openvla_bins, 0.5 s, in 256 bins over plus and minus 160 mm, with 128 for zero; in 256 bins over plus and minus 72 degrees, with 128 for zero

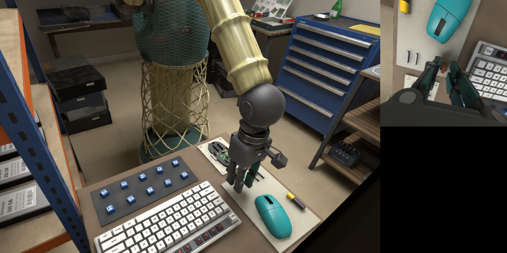R 130 139 582, -4 78 62, -85 30 -43, 24. Camera 511, 4 -78 -62

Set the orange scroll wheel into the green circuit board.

128 129 128 128 128 128 5
